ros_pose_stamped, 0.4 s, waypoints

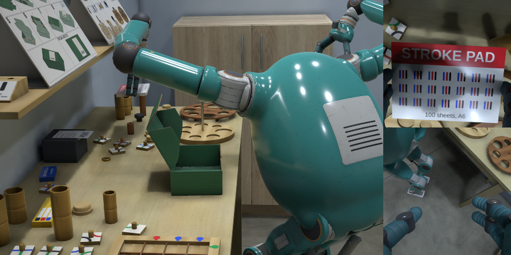R 311 -338 210, -1 57 -82, 94 28 18, 69, tips 0 -44 145, 12 42 147, -12 43 147. L 561 343 153, 7 14 -99, 87 -50 -1, 126, tips 0 80 143, 12 -80 143, -12 -80 143. Base. Camera -1380 1180 635, 84 -46 -29, -49 -87 -3
right_pose: {position: {x: 0.3106, y: -0.3381, z: 0.2099}, orientation: {x: -0.549, y: -0.781, z: -0.240, w: 0.176}}
right_gripper: {position: 0.0690}
right_thumb: {thumb_x: 0.0000, thumb_y: -0.0436, thumb_z: 0.1452}
right_index: {index_x: 0.0115, index_y: 0.0424, index_z: 0.1467}
right_middle: {middle_x: -0.0115, middle_y: 0.0426, middle_z: 0.1468}
left_pose: {position: {x: 0.5614, y: 0.3425, z: 0.1526}, orientation: {x: -0.864, y: -0.498, z: -0.065, w: 0.045}}
left_gripper: {position: 0.1261}
left_thumb: {thumb_x: 0.0000, thumb_y: 0.0804, thumb_z: 0.1426}
left_index: {index_x: 0.0115, index_y: -0.0796, index_z: 0.1433}
left_middle: {middle_x: -0.0115, middle_y: -0.0804, middle_z: 0.1431}
base: {forward: 0.0000, left: 0.0000, turn_left: 0.000}

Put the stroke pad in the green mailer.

right_pose: {position: {x: 0.3104, y: -0.3383, z: 0.2099}, orientation: {x: -0.549, y: -0.781, z: -0.240, w: 0.176}}
right_thumb: {thumb_x: 0.0000, thumb_y: -0.0435, thumb_z: 0.1451}
right_index: {index_x: 0.0115, index_y: 0.0427, index_z: 0.1467}
left_pose: {position: {x: 0.5350, y: 0.2857, z: 0.1677}, orientation: {x: -0.896, y: -0.438, z: -0.067, w: 0.040}}
left_thumb: {thumb_x: 0.0000, thumb_y: 0.0539, thumb_z: 0.1506}
left_index: {index_x: 0.0115, index_y: -0.0596, index_z: 0.1503}
left_middle: {middle_x: -0.0115, middle_y: -0.0584, middle_z: 0.1501}
base: {forward: -0.0001, left: -0.0001, turn_left: 0.000}
